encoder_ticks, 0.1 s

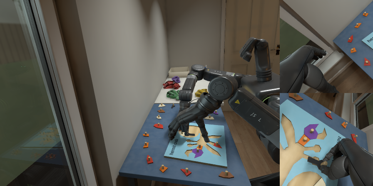R joints 114 20 -108 102 100 -48 3, 443 40 68, -6 -17 -98, 24 95 -18, 1, tips 15 34 124, 16 55 125, 6 45 63, -10 42 56, -22 42 51. L joints 103 87 -55 110 95 -90 13, 420 421 282, 0 0 -100, -98 19 0, 96, tips 15 12 123, 21 -106 124, 4 -106 125, -13 -107 122, -28 -104 102. Torso joints 174. Base. Camera 407 981 639, 29 -91 -30, -96 -27 -11
3349,2273,819,3208,3190,1503,2085,1,15,34,124,16,55,125,6,45,63,-10,42,56,-22,42,51,3223,3033,1424,3294,3128,1025,2200,96,15,12,123,21,-106,124,4,-106,125,-13,-107,122,-28,-104,102,174,0,0,2048

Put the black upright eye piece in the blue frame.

3335,2257,818,3212,3178,1510,2082,0,16,47,120,18,43,120,6,45,63,-10,42,57,-22,42,51,3223,3032,1424,3294,3128,1025,2201,96,15,12,123,21,-106,124,4,-106,125,-13,-107,122,-28,-104,102,174,0,0,2048
